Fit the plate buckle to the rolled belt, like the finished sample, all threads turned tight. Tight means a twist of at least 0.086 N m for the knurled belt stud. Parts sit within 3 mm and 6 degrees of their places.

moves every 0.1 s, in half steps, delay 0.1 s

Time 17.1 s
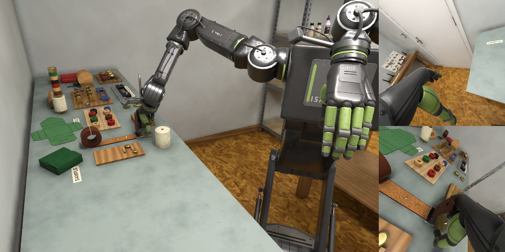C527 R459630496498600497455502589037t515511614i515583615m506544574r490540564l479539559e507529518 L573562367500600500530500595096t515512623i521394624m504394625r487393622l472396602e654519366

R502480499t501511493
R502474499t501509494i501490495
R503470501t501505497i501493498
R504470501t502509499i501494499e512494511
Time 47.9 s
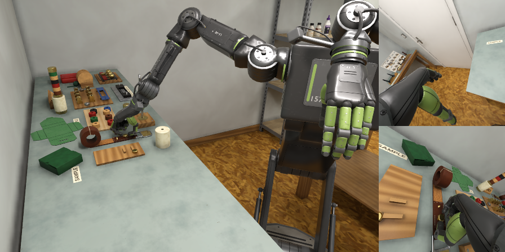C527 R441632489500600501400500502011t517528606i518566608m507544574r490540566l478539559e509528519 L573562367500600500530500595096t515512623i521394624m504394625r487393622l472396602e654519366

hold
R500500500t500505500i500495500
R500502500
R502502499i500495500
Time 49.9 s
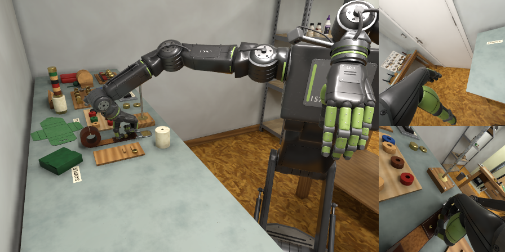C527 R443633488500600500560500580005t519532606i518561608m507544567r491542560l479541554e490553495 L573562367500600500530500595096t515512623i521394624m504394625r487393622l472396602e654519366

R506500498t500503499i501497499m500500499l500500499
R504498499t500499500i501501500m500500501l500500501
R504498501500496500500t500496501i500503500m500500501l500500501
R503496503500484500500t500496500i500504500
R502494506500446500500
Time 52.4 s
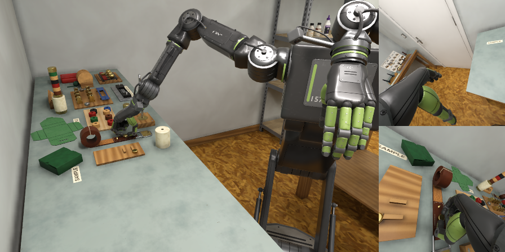C527 R442633489500600500400500503006t518532606i518561608m506544574r491540566l479539559e509530520 L574562367500600500530500595096t515512623i521394624m504394625r487393622l472396602e654519366

R502502499500574500500t501514492i502486491m500500497r500500497l501500497
R504500499501606502500t502516492i503486492m500500497r500500497
R504502501501616502500t502518491i503483491m500500497r500500497l501500497
R504502499500616500500m500500497r500500497l500500498
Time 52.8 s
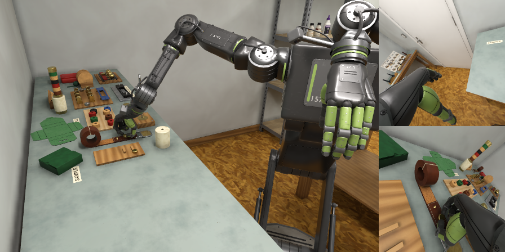C527 R442633490499600500425500566004t516532606i525560607m506544571r490540562l479539556e503536516 L574562367500600500530500595096t515512623i521394624m504394625r487393622l472396602e654519366

R503502497502616499500t505519490i497483490m500500497r500500497l500500498
R506502498502618499500m500500497r500500497l500501498
R508502498500618500500t507519489i501482489m500500497l501501498
R508504498500618500500t506518489i502483489m500500497r500501498l500501498
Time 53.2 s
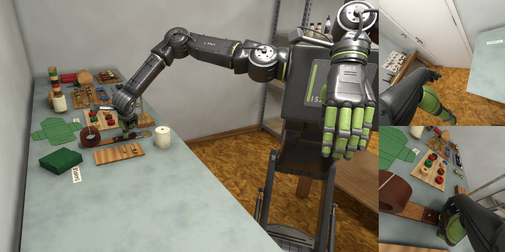C527 R442633489499600500502500600005t516532607i519561608m506544567r491540559l479540554e494546504 L573562367500600500530500595096t515512623i521394624m504394625r487393622l472396602e654519366

R508504498502616499500t505517490i503484490m500500497l500501498
R507504496502590499500t503516491i503485491m500501498r499501498
R505504496500544500500m500501498l500501499
R506502498t500515492i503486492r499501499l500501499
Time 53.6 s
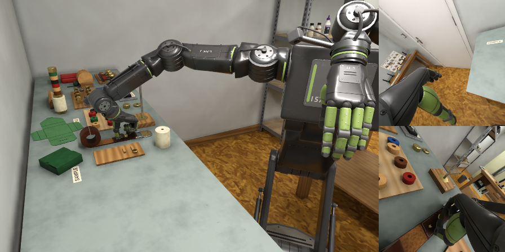C527 R443633488500600500561500579006t520532606i518561608m506545563r490541557l478541552e490553494 L573562367500600500530500595096t515512623i521394624m504394625r487393622l472396602e654519366

Rr500502499
hold
Rt499508496i500493496r500501500
R504500501t499500500i499500500r500499500
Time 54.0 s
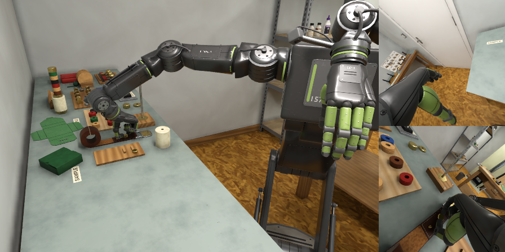C527 R443633488500600500561500579006t521532606i518561608m506545563r490543556l478542551e490553494 L573562367500600500530500595096t515512623i521394624m504394625r487393622l472396602e654519366

R504498501500498500500t500498500i499502500
R503496503500492500500t500495501i500504500r500499500
R501496504500466500500i500504500
R502496506500426500500t499498500i500503500m500499504r500499504l500498502
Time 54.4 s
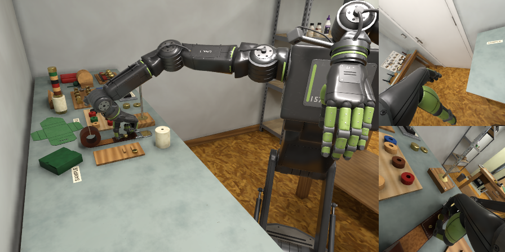C527 R442633489500600500544500590012t521527607i518565608m506545563r490541556l478542551e491552496 L573562367500600500530500595096t515512623i521394624m504394625r487393622l472396602e654519366

R502494506500398500500t498500499m500500506l501497503e525468557
R501494504497388499500t497500499i499501500m500500506r500501505l500498505
R501496502497386499500t498500500m500500506r500500505
R501498504500388500500m500499505l500500502
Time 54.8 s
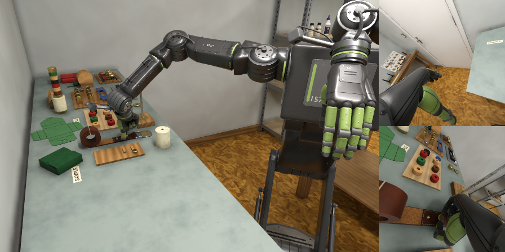C527 R442632489500600500473500596012t518528606i517566608m506544570r490541562l478539556e497543509 L574562367500600500530500595096t515512623i521394624m504394625r487393622l472396602e654519366

R500498500500388500500m500499504r500499503l501500502
R500496500499388498500m500500502r500500502
R500496500497388499500r500500502l500500502e543462543
R500496500498388501500l500500502
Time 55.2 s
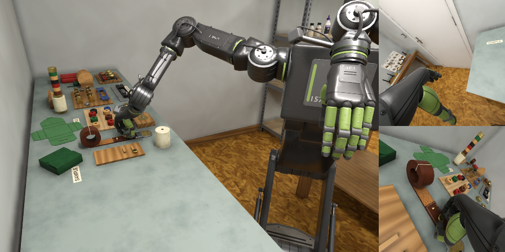C527 R442632489501600500405500532012t518527607i517566608m506543574r490540566l479539558e506533518 L573562367500600500530500595096t515512623i521394624m504394625r487393622l472396602e654519366

R500496500498414501500
R501496502498460501500
R498498501498492501500
R499498498
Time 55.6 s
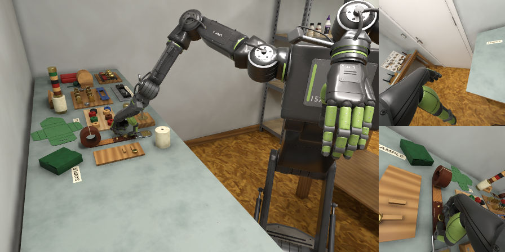C527 R441632489500600500400500504012t518527607i517566608m506543574r490540566l479539559e510530521 L573562367500600500530500595096t515512623i521394624m504394625r487393622l472396602e654519366

hold
hold
R503498501t500505500i501495500
R503500501
R502502499i501495500
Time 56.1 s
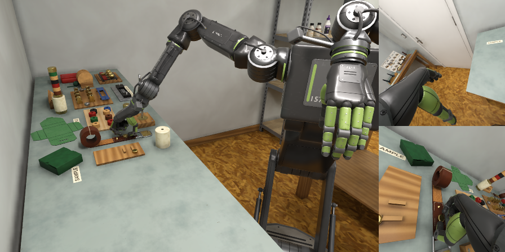C527 R441632489500600500400500505007t518531607i518563608m506543574r490540566l479539559e510530521 L573562367500600500530500595096t515512623i521394624m504394625r487393622l472396602e654519366

R502502499500508500500t500502500i500496500
R502502499500548500500t500500499i500498499
R504502501501590502500t501508495i502491495m500500498r500500498l500501498
R504500501503610501500t501510495i502490494m500500497r500500497l501500497
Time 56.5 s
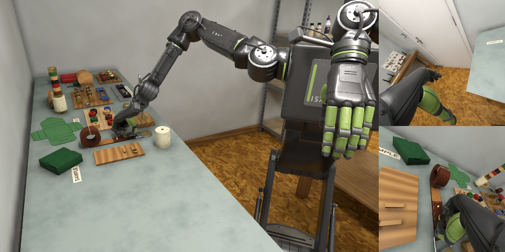C527 R442633489500600499407500538006t517531606i519561607m506543573r490540566l479539559e507534519 L574562367500600500530500595096t515512623i521394624m504394625r487393622l472396602e654519366

R506500498502614499500i501490496m500500497l501500497
R506500498500614500500t501511495i501489495m500500497r500500497l500500498
R506500498500614500500i502488494m500500497r500500497l500501498
R508500498502616499500t502512494m500500497
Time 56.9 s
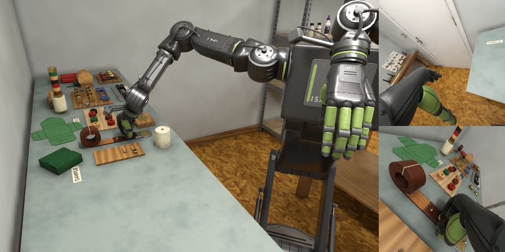C527 R442633489499600499458500591005t517532606i518561608m506544570r490540562l479539556e498543509 L573562367500600500530500595096t515512623i521394624m504394625r487393622l472396602e654519366

R508502498502614499500i503487493m500500497r500501498l500501498
R507502496502616499500t502513494m500501498r500501498
R507500496500608500500t502513493i503486492m500501498l500501498
R505500496500568500500t502514493i501485492m500501498r499501498
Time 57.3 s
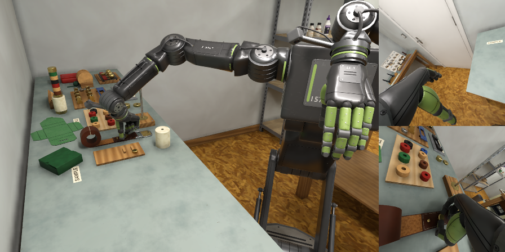C527 R443633488500600500549500587005t517532606i523560608m506544566r490541559l478541553e491552497 L573562367500600500530500595096t515512623i521394624m504394625r487393622l472396602e654519366

R504502499500524500500i498485491
Rt503514493m500500498r500501498l500500499
Rt504514493r500501498
Rt504510495i493489493
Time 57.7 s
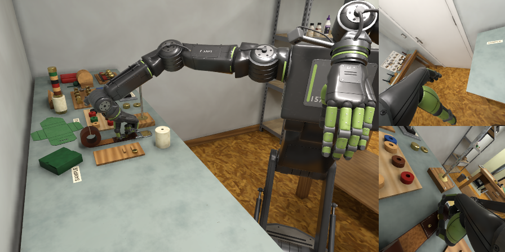C527 R443633488500600500558500582003t516533606i528559608m506545564r490542557l478541552e491553495 L574562367500600500530500595096t515512623i521394624m504394625r487393622l472396602e654519366

R503500501t501503499i495496498m500500501r500500501
R503498501t500498500i501500500l500500501
R503498503500494500500t499496500i504501500
R500496506500482500500t499495500i504504500
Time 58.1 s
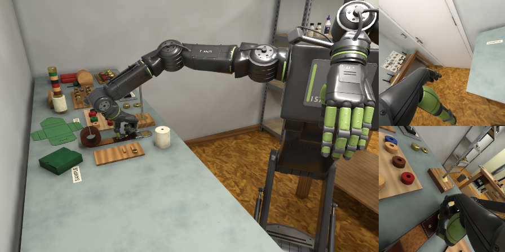C527 R443633488500600500556500583006t516532606i527560608m506545565r490542558l478541552e491552495 L573562367500600500530500595096t515512623i521394624m504394625r487393622l472396602e654519366

R501494508500446500500t500497500m500500501r500499501
R502496506498410501500t501498500i497504500m500499505r500498503l501498503e521472552
R501496504498394501500i492503500m500499507r500499505l500499503
R501496502499390498500i492502500m500499507r500499504
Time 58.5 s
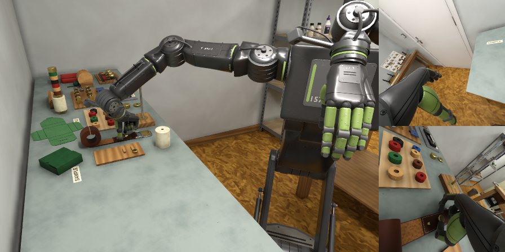C527 R442633489500600500512500599011t516528606i527565608m506544568r490541560l478540554e495547505 L573562367500600500530500595096t515512623i521394624m504394625r487393622l472396602e654519366

R501496502499390498500i494501499r500500504l500500502
R501498502498390501500m500500502r500500502
R501498502498392501500i498500500m500500501r500500502l501500502e544460553
R500496500500390500500i498500500m500500501
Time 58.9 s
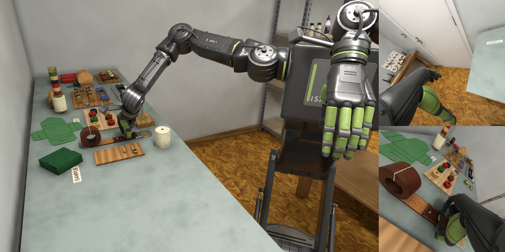C527 R442633490500600500434500575012t517528606i519566608m506543573r490541565l478540557e503537516 L573562367500600500530500595096t515512623i521394624m504394625r487393622l472396602e654519366

R500496500498390501500t501500500r500500501l500500502
R501496502497398499500
R501496502500438500500
R501496502501480502500
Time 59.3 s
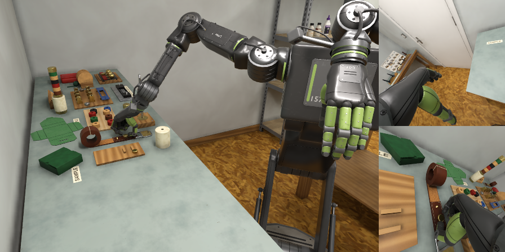C527 R442632490500600501400500506012t517528606i517566608m506543574r490540566l478540559e510530521 L574562367500600500530500595096t515512623i521394624m504394625r487393622l472396602e654519366

R499498498498498501500l501499501
hold
hold
R503500501t500505500i501495500
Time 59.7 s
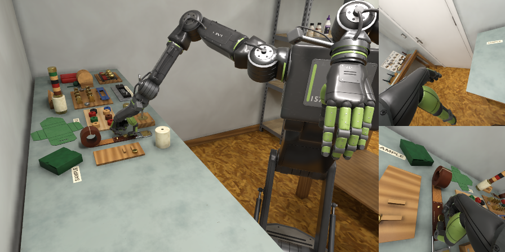C527 R441632489500600500400500504012t518528606i517566608m506543574r490540566l479539560e510531522 L573562367500600500530500595096t515512623i521394624m504394625r487393622l472396602e654519366

R504502499
R502502499i501495500
R502502499t500497500i500495500
R502502499t500497500i500497500
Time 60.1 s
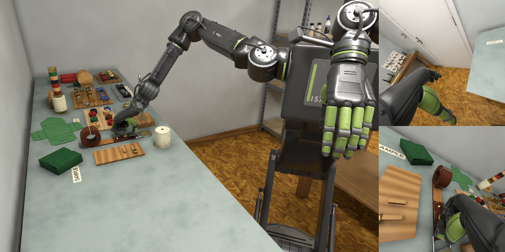C527 R441633489500600500400500505007t517530606i518560608m506543574r490540566l479539560e510531522 L574562367500600500530500595096t515512623i521394624m504394625r487393622l472396602e654519366

R502504499t501504498i501495497m500500499r500500499l500501499
R503506501m500500498r500500498l500500498
R504510501t501507498i501495498m500500497r500500497l500500497
R502514499i501493498m500500497r500500497
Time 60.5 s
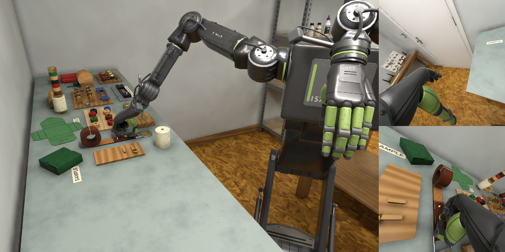C527 R442634489500600500400500505006t518531606i519561607m506543572r490540564l479539558e510532522 L574562367500600500530500595096t515512623i521394624m504394625r487393622l472396602e654519366

R502516499t500506498i501492497l500501498
R500516500t500506498i501491497m500500498r500501498
Rt500507497i501490496l500501499
Rt501508497
